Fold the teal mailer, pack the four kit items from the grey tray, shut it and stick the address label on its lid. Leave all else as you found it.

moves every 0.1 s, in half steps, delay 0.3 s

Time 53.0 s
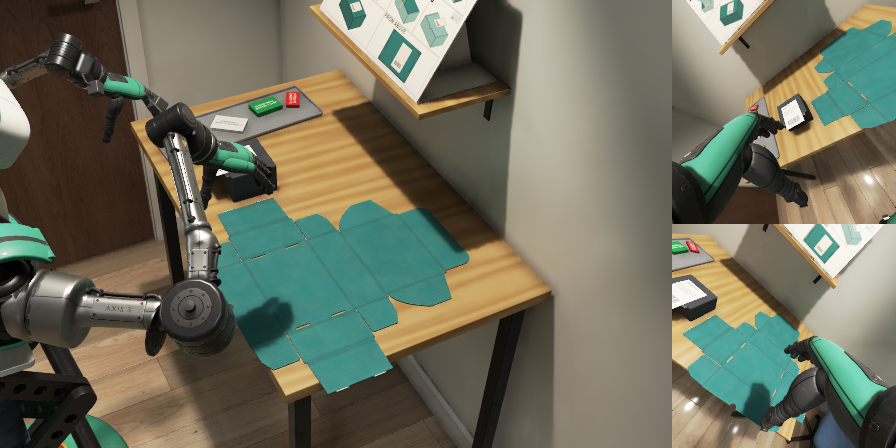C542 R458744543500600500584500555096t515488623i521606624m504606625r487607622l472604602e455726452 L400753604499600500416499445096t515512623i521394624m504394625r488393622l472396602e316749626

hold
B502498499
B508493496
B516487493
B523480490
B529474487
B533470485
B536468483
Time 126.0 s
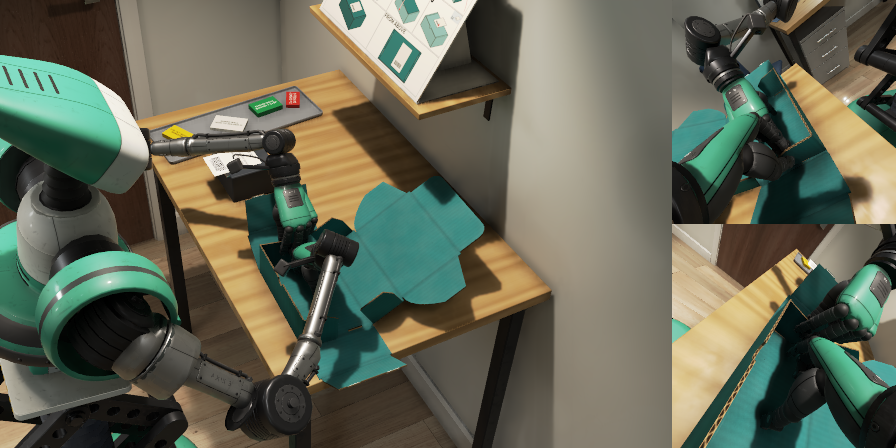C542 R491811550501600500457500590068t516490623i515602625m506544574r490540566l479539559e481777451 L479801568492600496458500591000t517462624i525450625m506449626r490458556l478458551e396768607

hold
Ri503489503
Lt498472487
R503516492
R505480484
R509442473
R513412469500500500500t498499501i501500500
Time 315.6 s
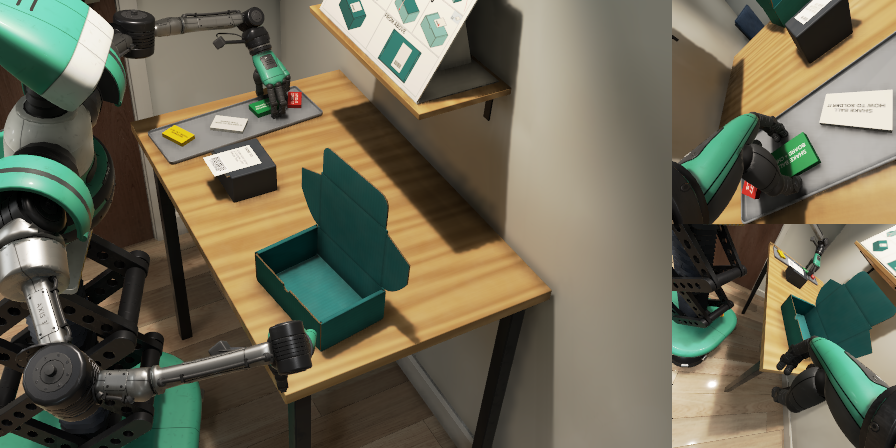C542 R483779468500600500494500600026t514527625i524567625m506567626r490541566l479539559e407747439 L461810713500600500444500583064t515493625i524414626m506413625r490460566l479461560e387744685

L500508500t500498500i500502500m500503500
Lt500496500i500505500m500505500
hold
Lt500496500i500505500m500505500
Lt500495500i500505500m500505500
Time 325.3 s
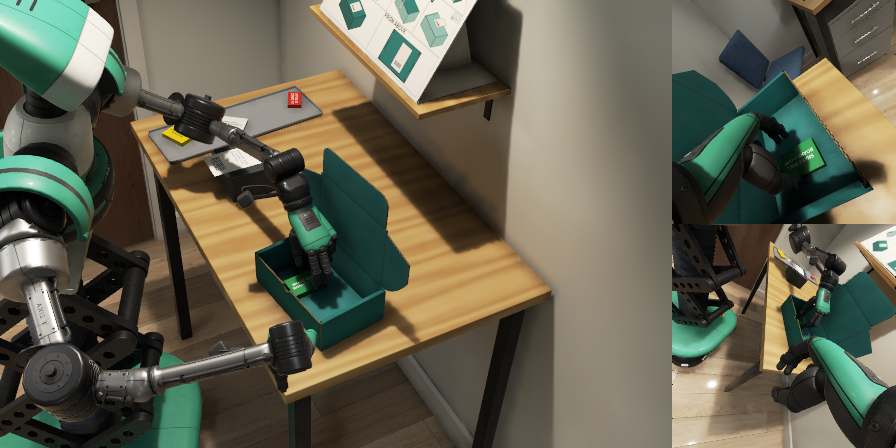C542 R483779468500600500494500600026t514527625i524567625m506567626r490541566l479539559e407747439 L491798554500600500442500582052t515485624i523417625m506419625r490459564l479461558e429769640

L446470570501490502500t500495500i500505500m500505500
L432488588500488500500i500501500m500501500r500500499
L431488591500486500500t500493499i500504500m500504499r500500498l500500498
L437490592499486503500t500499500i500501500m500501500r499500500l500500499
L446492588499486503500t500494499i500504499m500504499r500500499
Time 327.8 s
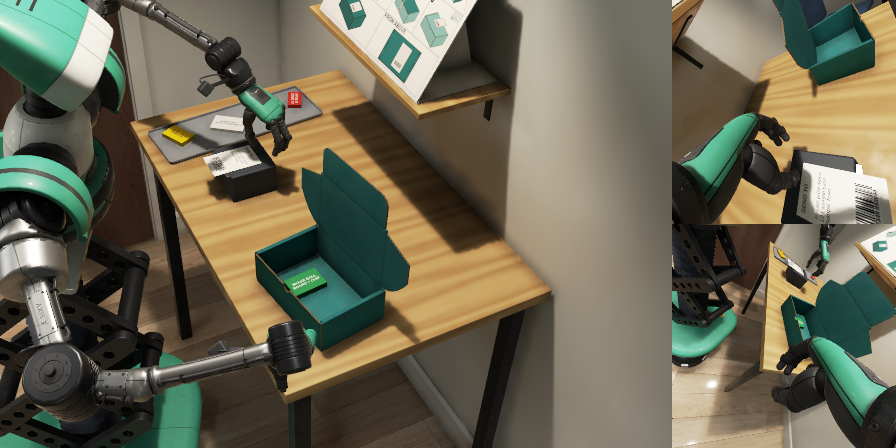C542 R483779468500600500494500600026t514527625i524567625m506567626r490541566l479539559e407747439 L464783639500600499410500543046t515484624i524423625m506422625r490460566l478461560e370711686

L515514609501482502500
L518516607500484500500
L521516608500484500500
L523516607503482501500
L520516606503482501500
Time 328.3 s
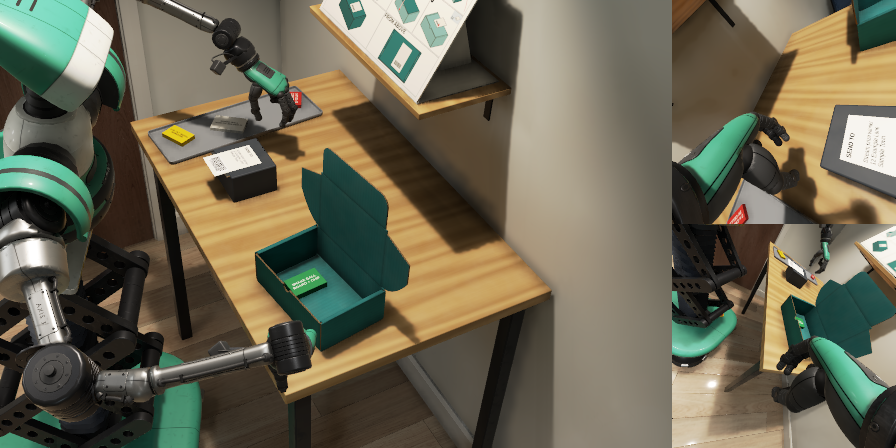C542 R483779468500600500494500600026t514527625i524567625m506567626r490541566l479539559e407747439 L467786669500600499404500526046t515484624i524423625m506422625r490460566l478461560e366709685

L520516606502482499500
L521516608502484499500
L520518606500484500500
L522518605502482499500
L520524597502484499500
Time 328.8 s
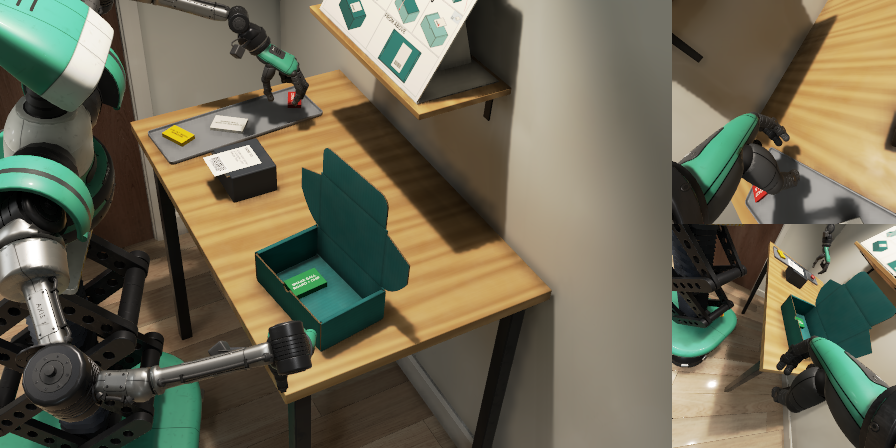C542 R483779468500600500494500600026t514527625i524567625m506567626r490541566l479539559e407747439 L473791698500600500401500511046t515484624i524423625m506422625r490460566l478461560e370718687

L517534583502486499500
L512550550
L505558520503496501500
L500540504
L500514500
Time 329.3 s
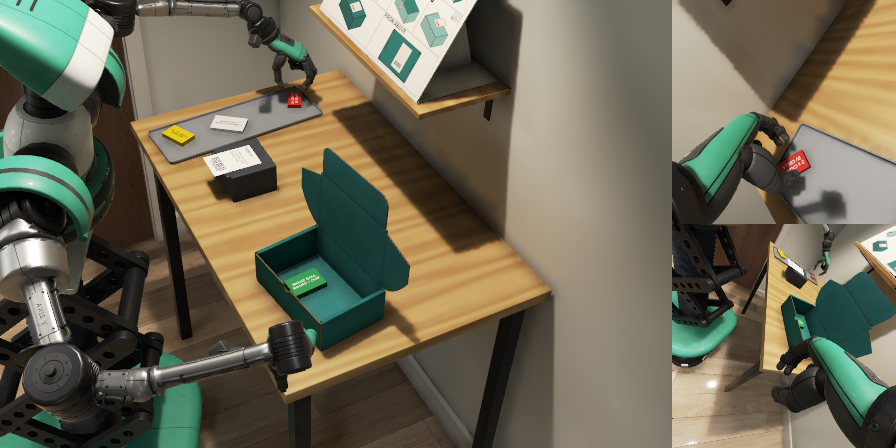C542 R483779468500600500494500600026t514527625i524567625m506567626r490541566l479539559e407747439 L477799720500600499400500499046t515484624i523423625m506422625r490460566l478461560e379733687

hold
hold
Lt500501500i500499500m500499500
L500504500500502500500
L500508500
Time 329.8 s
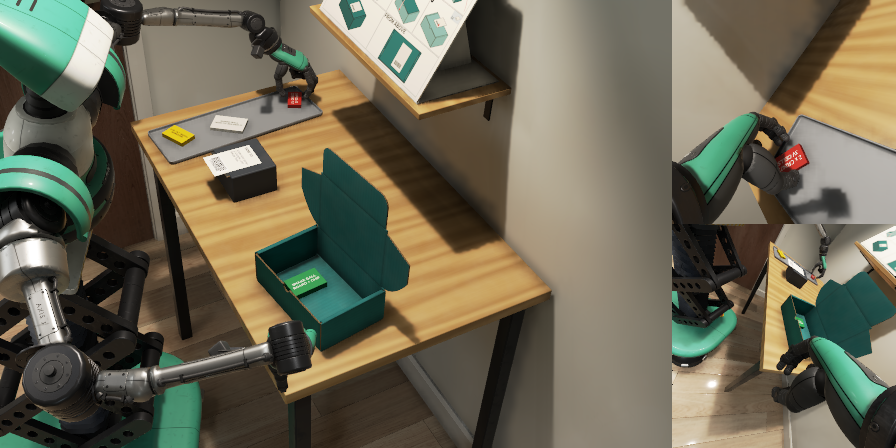C542 R483779468500600500494500600026t514527625i524567625m506567626r490541566l479539559e407747439 L477804721500600500400500498046t515484624i524423625m506422625r490460566l478461560e380736687

L500510500500502500500
L500510500
L500510500
L500510500
L500510500
L500510500
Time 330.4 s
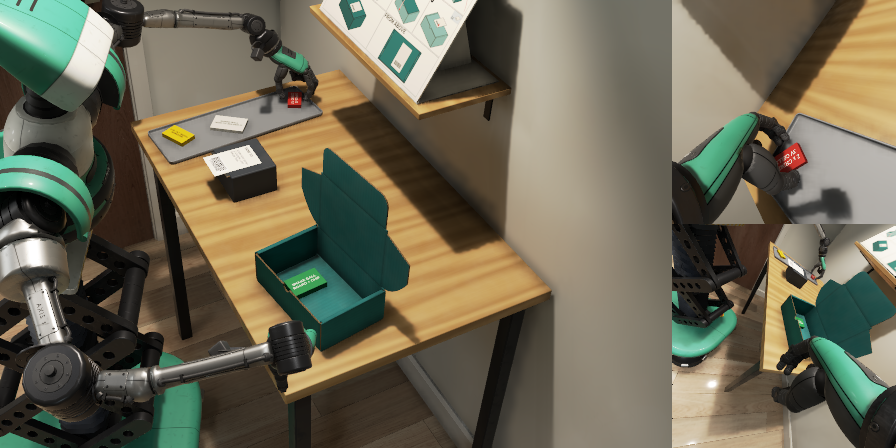C542 R483779468500600500494500600026t514527625i524567625m506567626r490541566l479539559e407747439 L477807721500600500400500499048t515485624i524422625m506421625r490460566l478461560e381737687

L500510500
L499512498
L497516499
L498514501
L500500500m500498501
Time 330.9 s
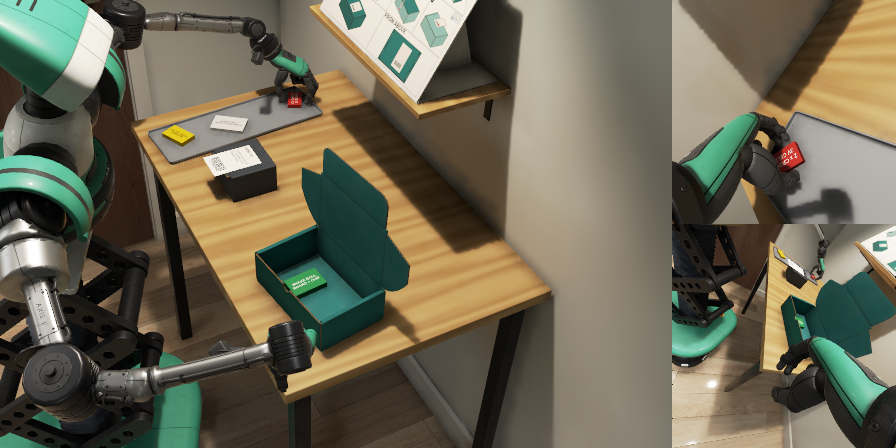C542 R483779468500600500494500600026t514527625i524567625m506567626r490541566l479539559e407747439 L477809721500600500400500499048t515485624i524422625m506422625r490460566l478461560e382738687

hold
Lm500498501
hold
hold
hold
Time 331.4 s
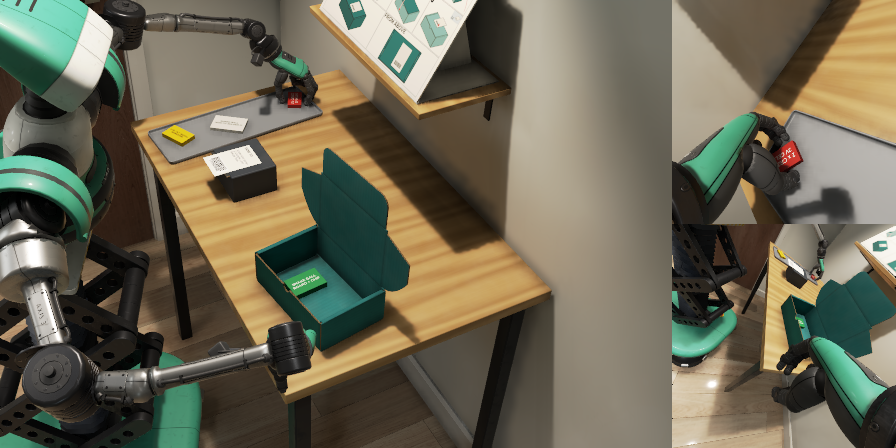C542 R483779468500600500494500600026t514527625i524567625m506567626r490541566l479539559e407747439 L477810721500600500400500499047t515485624i524422625m507423625r490460566l478461560e382738687

L501506502m500498501
L501508502t500497500i500502500m500502500
L498508501t500495500i500505500m500505500
hold
L500508500i500504500m500505500
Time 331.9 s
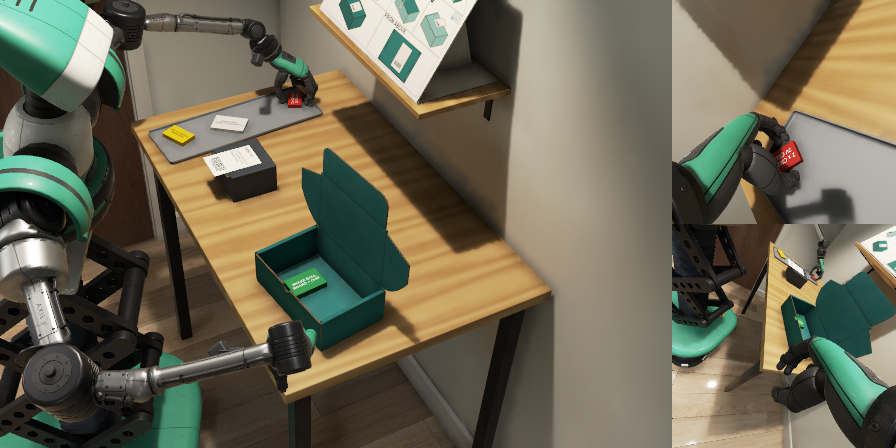C542 R482779468500600500494500600026t514527625i524567625m506567626r490541566l479539559e407747439 L477810721500600500400500499047t515485624i524422625m507423625r490460566l478461560e382739687

Lt500495500i500504500m500505500
Li500504500m500505500
Li500504500m500505500
Lt500495500i500504500m500505500
Lt500494500i500504500m500505500
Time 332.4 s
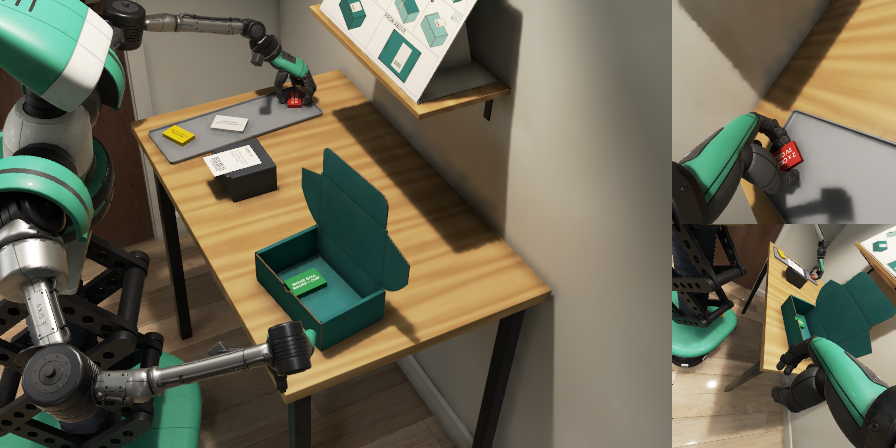C542 R482779468500600500494500600026t514527625i524567625m506567626r490541566l479539559e407747439 L477810721499600500400499499038t515483624i524429625m507430625r490460566l478461560e382739687

Lt500499500i500504500m500499500
Li500504500m500499500
Lt500494499i500501500m500502499
Lt500487498i500503499m499506498r500500498l501500498
Lt501480496i499505498m499509497r500500497
L500508500500502500500t501479496i499507498r500500497l501500497
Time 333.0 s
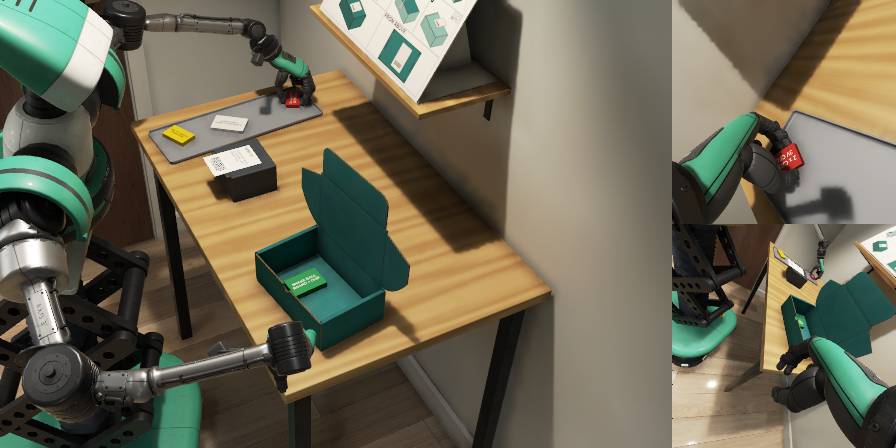C542 R483779468500600500494500600026t514527625i524567625m506567626r490541566l479539559e407747439 L477810721500600500400500499033t515482625i524434625m507434625r490460566l478461560e382739687

Lr500500497
Lt501481496r500500497l501500497
Lm500508497r500500497
Lr500500497l500500498
L502504499i499507498r500500497l500500498
L504482498499500498500
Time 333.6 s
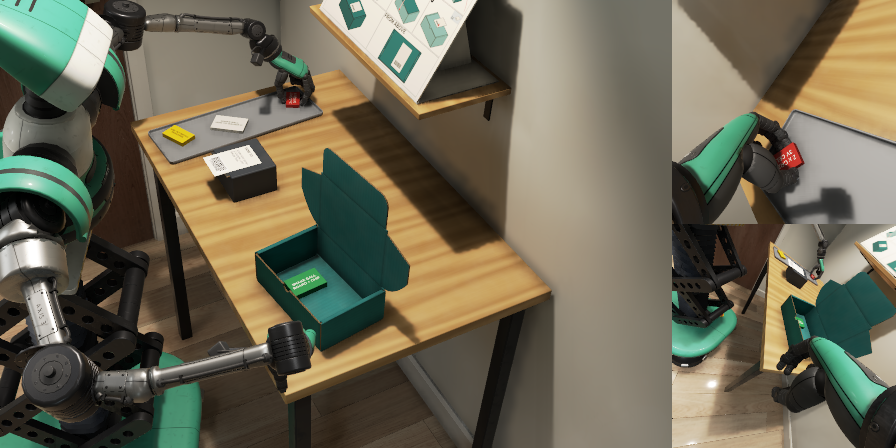C542 R482779468500600500494500600026t514527625i524567625m506567626r490541566l479539559e407747439 L477810721499600500400499500031t515480624i523434625m506434625r490460561l479461555e382739687

L504452496r500499498l500499498
L499424480501504497500
L492418457501508497500
L484440428500512500500r499499499l500499499
L478468403498514501500
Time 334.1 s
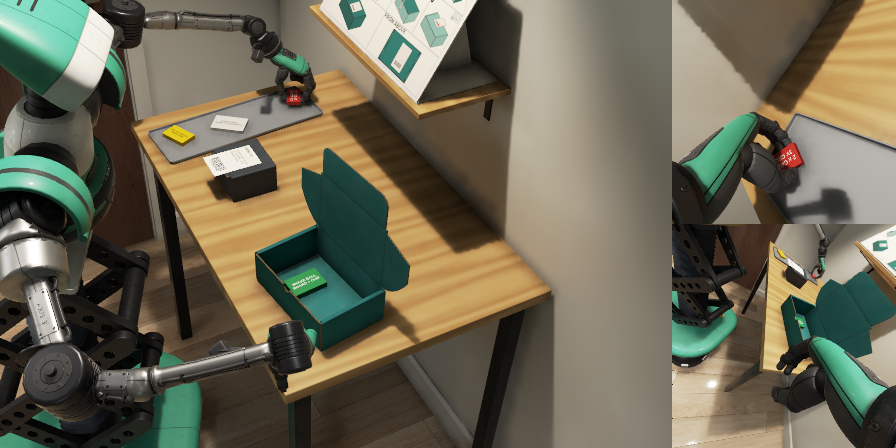C542 R483779468500600500494500600026t514527625i524567625m506567626r490541566l479539559e407747439 L478804720500600500400500500031t515480624i523434625m506434625r491460558l479460552e379734687

L477484393498516501500
L478484390498518501500r500498499l500499500
L478484390498518501500
L476482391500516500500
L476482391500516500500
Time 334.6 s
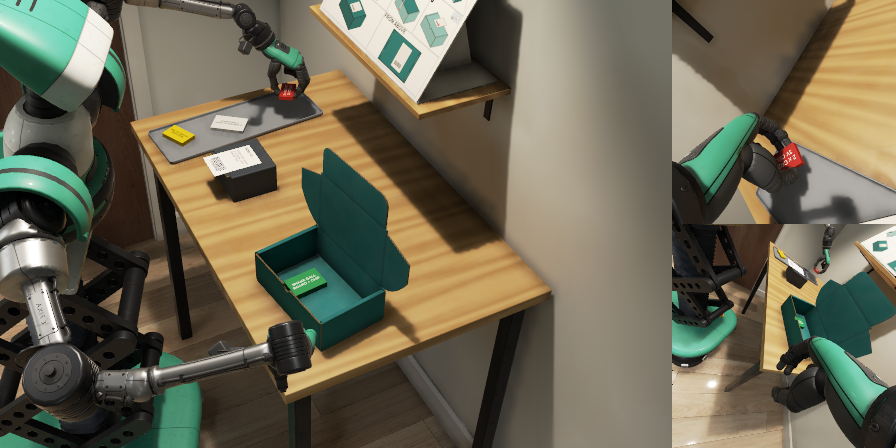C542 R483779468500600500494500600026t514527625i524567625m506567626r490541566l479539559e407747439 L473792698500600501401500512031t515480624i523434625m506434625r490459557l478459551e370717687

L479482392497518499500
L479482392497518499500
L479482392498518501500
L483486390498518501500
L489488389500518500500
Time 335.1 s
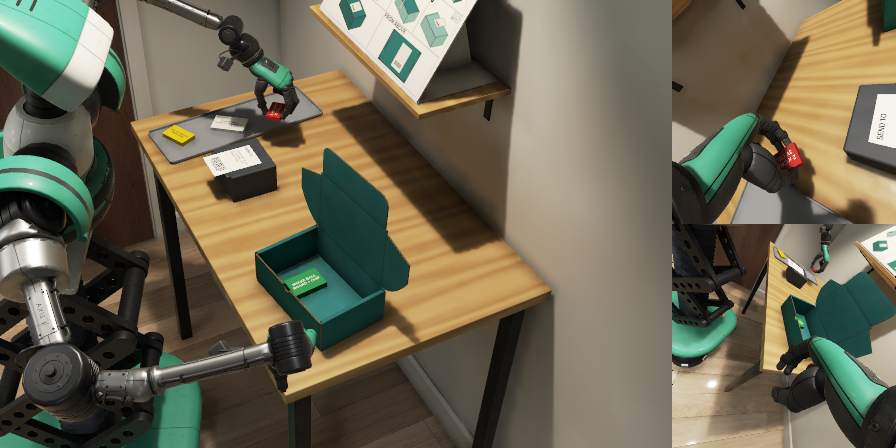C542 R483779468500600500494500600026t514527625i524567625m506567626r490541566l479539559e407747439 L467787666501600500404501529031t515480624i523434625m506434625r490457556l478458551e366707684

L496492390500518500500
L502498389498520501500
L509500388496520502500
L510500390496520502500
L510498392496520504500e568686488
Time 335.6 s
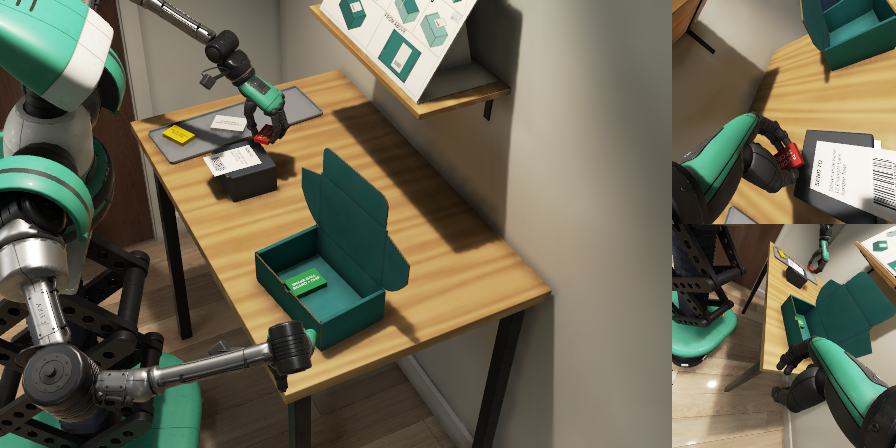C542 R483779468500600500494500600026t514527625i524567625m506567626r490541566l479539559e407747439 L464784639501600501410500543031t515480624i523434625m506434625r490457556l478458551e372713686

L510498392497520504500
L509498385500522500500
L509500384501522497500
L509498385502520495500
L511498389502520495500
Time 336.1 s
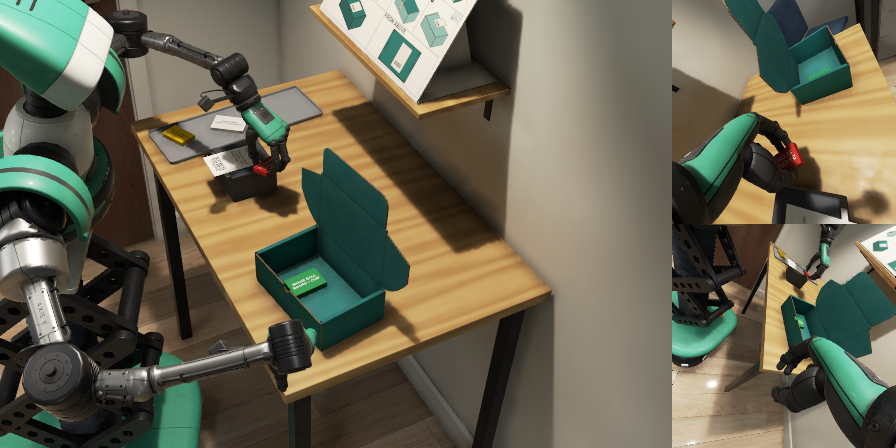C542 R483779468500600500494500600026t514527625i524567625m506567626r490541566l479539559e407747439 L467784610498600498419499559031t515480624i523434625m506434625r490457556l478458551e391754681

L522500393501518497500
L535502395499514498500
L548502400499512498500
L557504404499510498500
L561504409499508498500
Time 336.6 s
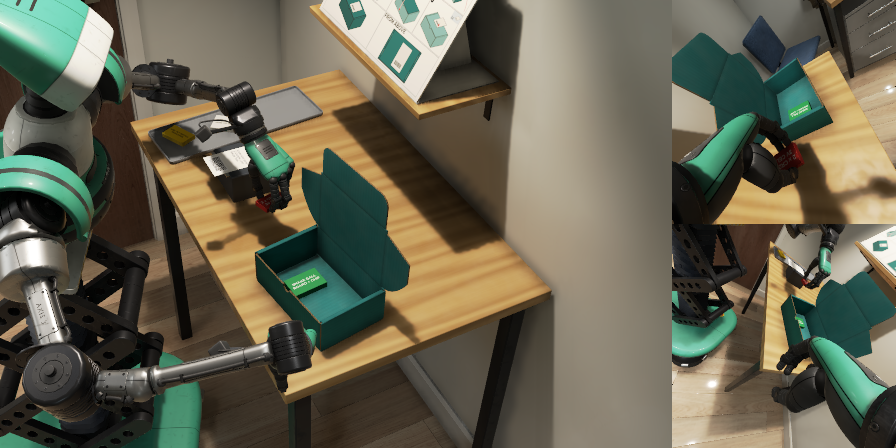C542 R483779468500600500494500600026t514527625i524567625m506567626r490541566l479539559e407747439 L471785581500600500431500573031t515480624i523434625m506434625r490457556l478458551e414768661

L562504410499508498500
L562504410499508498500
L564504409497508499500
L564504409497508499500
L559504417499506498500
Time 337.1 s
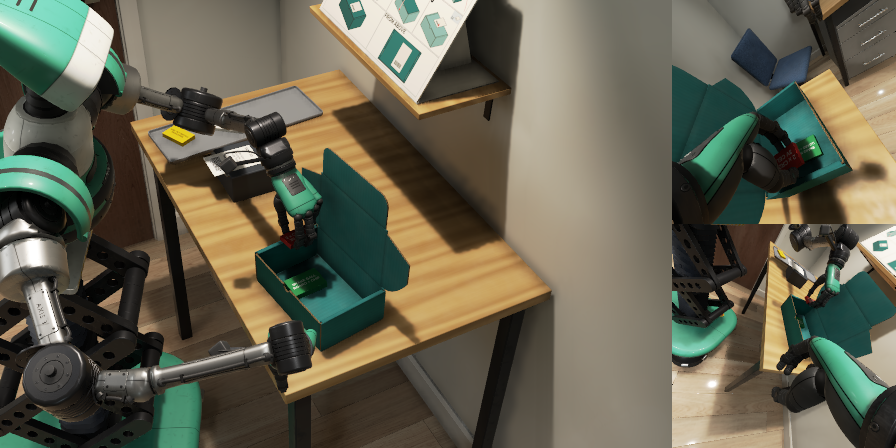C542 R483779468500600500494500600026t514527625i524567625m506567626r490541566l479539559e407747439 L487786555500600501438499579031t515480624i523434625m506434625r490457556l478458551e431768637

L537504450
L514500484
L504500503496500497500
hold
hold
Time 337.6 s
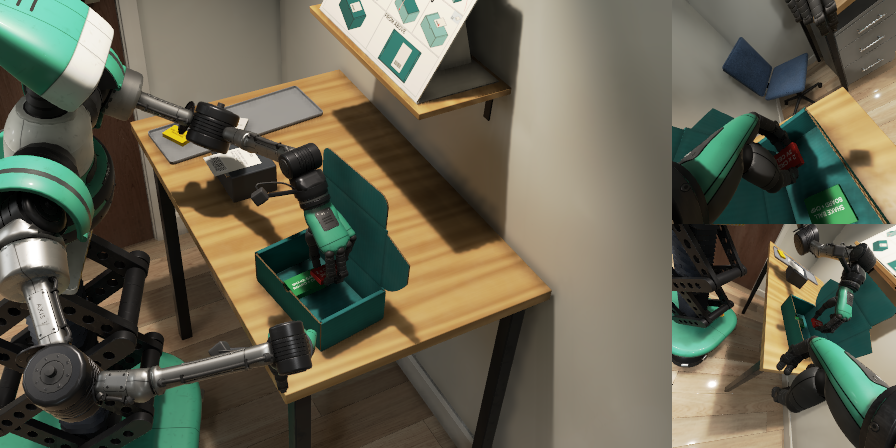C542 R483779468500600500494500600026t514527625i524567625m506567626r490541566l479539559e407747439 L500787536500600501443499582031t515480624i523434625m506434625r490457556l478458551e438762620

hold
hold
L504524498
L506548495501500502500
L508562494
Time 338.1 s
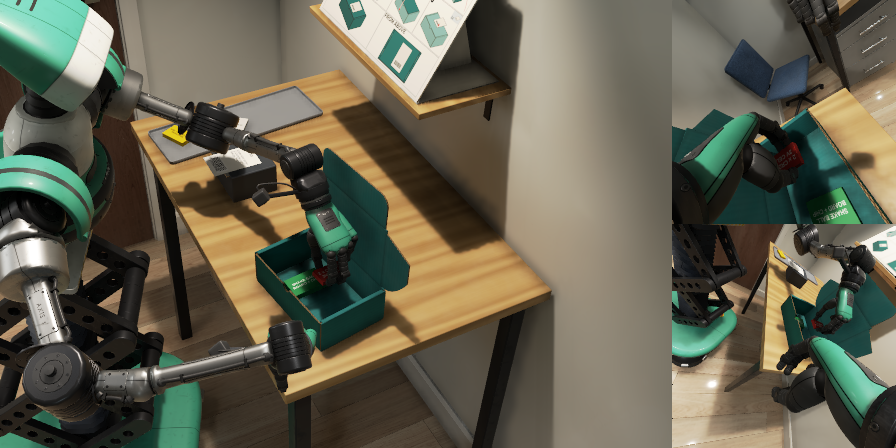C542 R483779468500600500494500600026t514527625i524567625m506567626r490541566l479539559e407747439 L500787536501600500443501582031t515480624i523434625m506434625r490457556l478458551e438763621

L508562494
L506556495500498500500
L503546496
L501536497
L500528500
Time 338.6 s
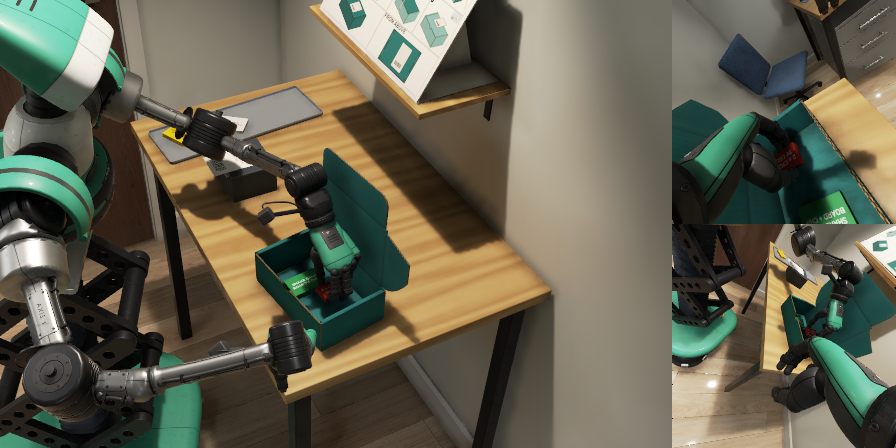C542 R483779468500600500494500600026t514527625i524567625m506567626r490541566l479539559e407747439 L502800535500600500443500582031t515480624i523434625m506434625r490457556l478458551e436767618

L500526500
L498526501
L498514501
Lt500486498i499506499m500506498
L501502502t500495500i500502500m500502500
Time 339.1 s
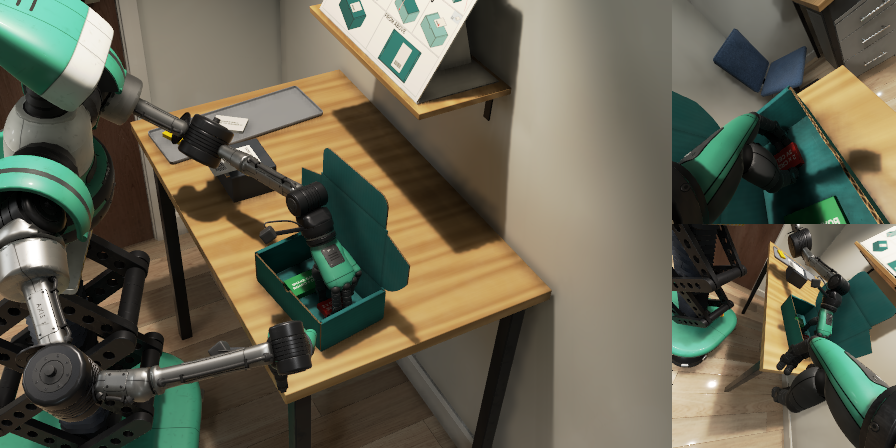C542 R483779468500600500494500600026t514527625i524567625m506567626r490541566l479539559e407747439 L502809534500600500442499582031t515480624i523434625m506434625r490457556l478458551e434770617

Lt500501500i500499500m500499500
Lt500501500m500499500
Lt500502500i500498500m500498500
Lt500503500i500498500m500498500
Lt500506500i500492500m500493500r500501501l500501501
Lt500508500i500489500m500491500r500500503l500500503
Li500489500r500501504l501502505
Lt500506500i500491500m500494500r500503504l500501503
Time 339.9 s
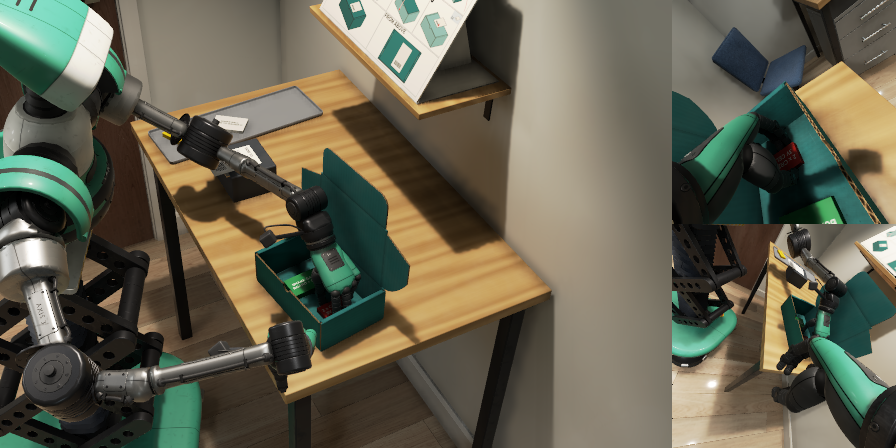C542 R483779468500600500494500600026t514527625i524567625m506567626r490541566l479539559e407747439 L502810534500600500442500582038t515483624i523430625m506430625r490457556l478458551e434770617

L500498500m500495500r500502505l501502504
L502478499t500502500r500501505l501501504
L502454499t500497500i501500500r500500504
L498436501t500494500i500501500m500502500e517474507
L496430502t500487499i500505500m500506499r500500499l500500499
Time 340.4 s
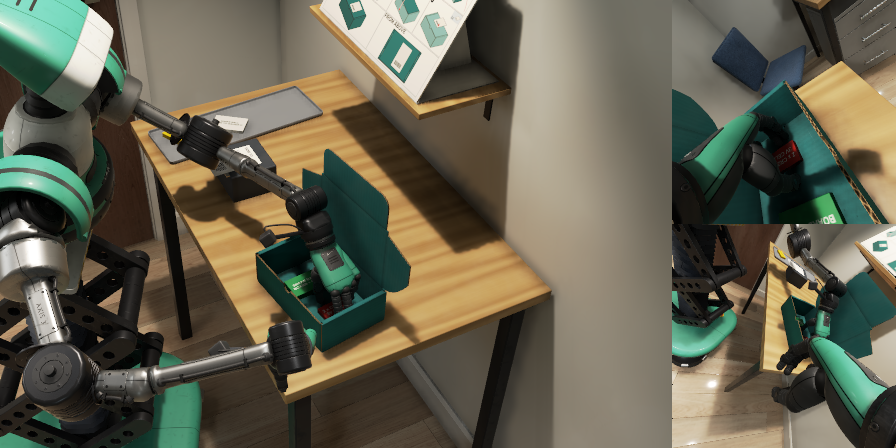C542 R483779468500600500494500600026t514527625i524567625m506567626r490541566l479539559e407747439 L502809535500600500442500582056t515490624i523418625m506421625r490460564l479461558e434770617

L496420504t501483498i499508500m500509499r500500497l500500497
L490418512t501485498i499508500m500507499r500500498l501500498
L470444542501504502500t500497500i500501500m500499500
L450476574501506502500t499515502i501490501m500487501r500500502l500500502
L439492591499506503500t499526502i501483500m500480501
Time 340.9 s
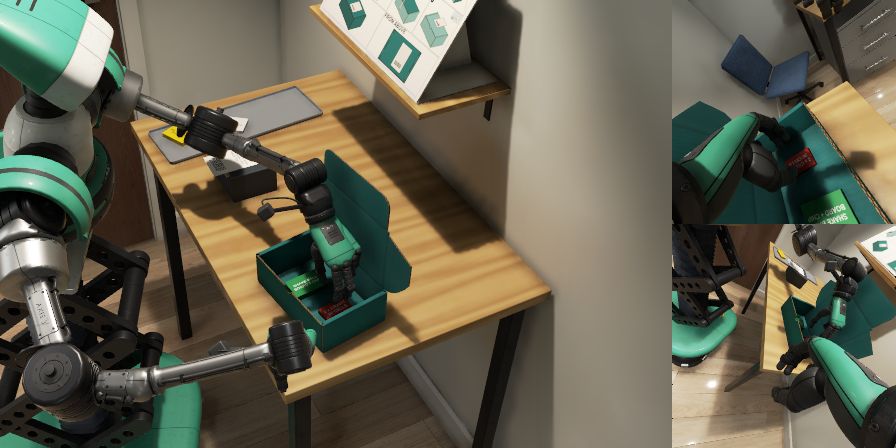C542 R483779468500600500494500600026t514527625i524567625m506567626r490541566l479539559e407747439 L501790536500600500442500582031t516473623i523425625m506429624r490460563l479461557e438763620

L437494592499506503500t499522501m500484501r500500502
L436494591501508502500r500500502l500500501
L439494584501508502500
L462496553
L486500521
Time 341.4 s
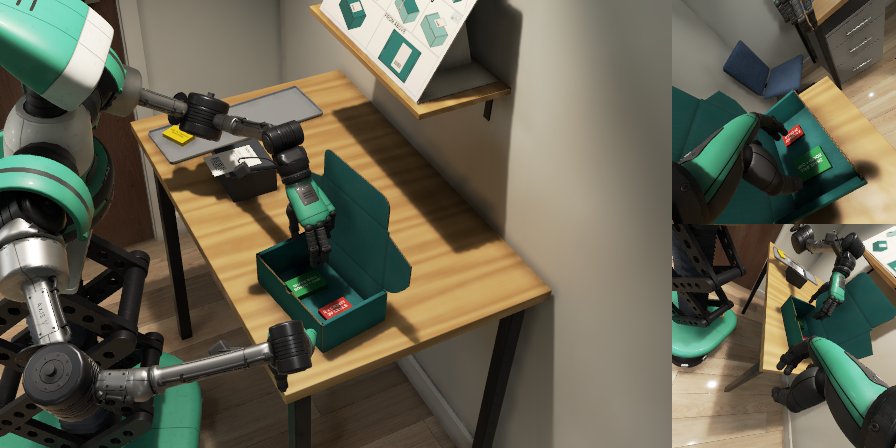C542 R483779468500600500494500600026t514527625i524567625m506567626r490541566l479539559e407747439 L486785558500600500447500585072t515497625i524409625m507409626r490460565l479461559e429768642

hold
hold
hold
hold
L474496538500504500500
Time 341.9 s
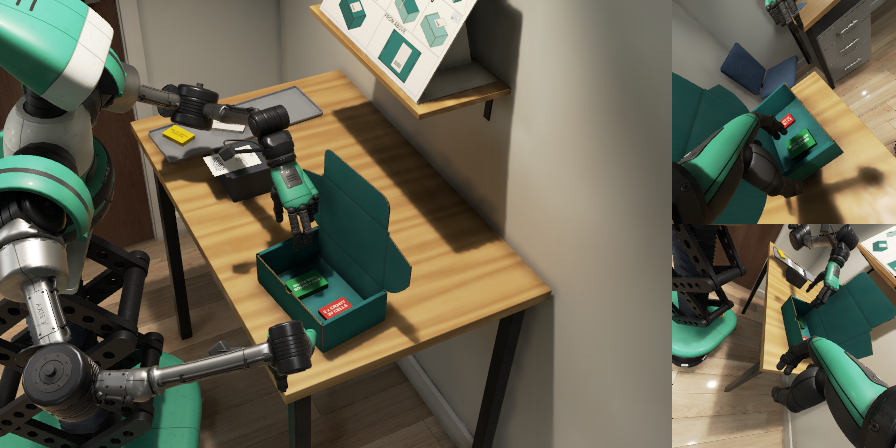C542 R483779468500600500494500600026t514527625i524567625m506567626r490541566l479539559e407747439 L481785564499600500449500586074t514498625i524409625m507409626r490460566l479461559e425769648

L449494577500506500500
L442494599500508500500
L450494601500510500500
L463496604501514502500
L473498606501516502500
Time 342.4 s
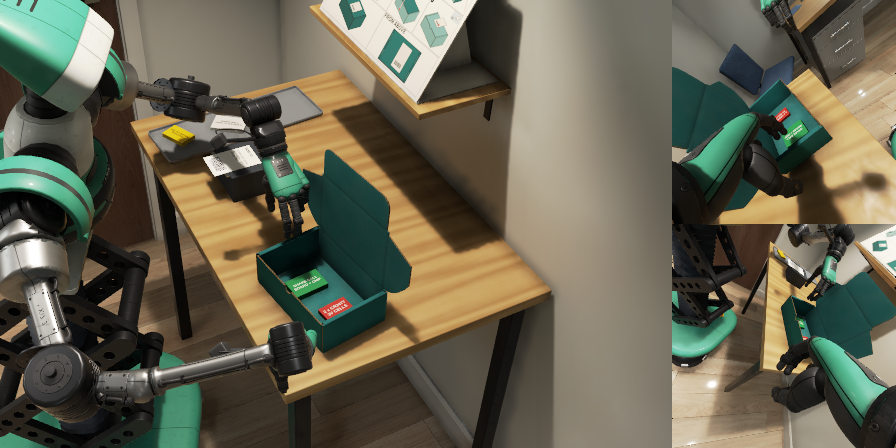C542 R483779468500600500494500600026t514527625i524567625m506567626r490541566l479539559e407747439 L473784577500600500452500588074t515498625i524409625m507408626r490460566l479461559e416768660

L479500609501518502500
L482500612501518502500e434448556
L482500612501518502500
L482500612501518502500
L482500612501518502500
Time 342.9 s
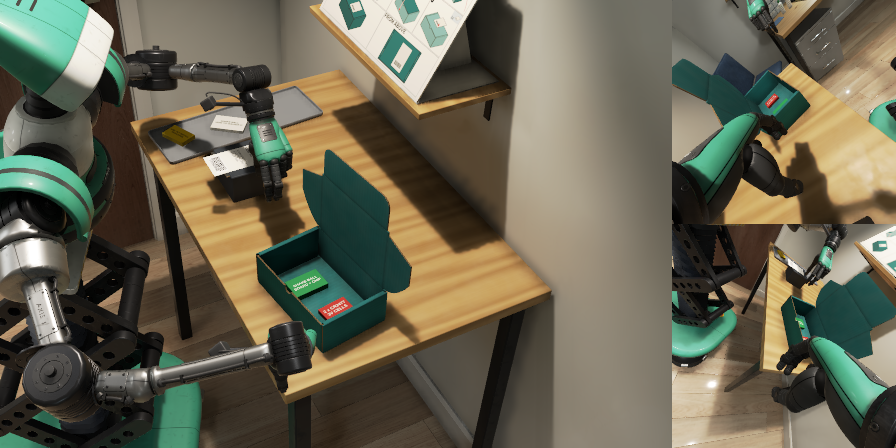C542 R483779468500600500494500600026t514527625i524567625m506567626r490541566l479539559e407747439 L466783605500600500465500594074t515498625i524409625m507408626r490460566l479461559e396758678

L482500612501518502500
L482502610501518502500
L477504610501518502500
L472508608501518502500
L466512607501518502500e473386505
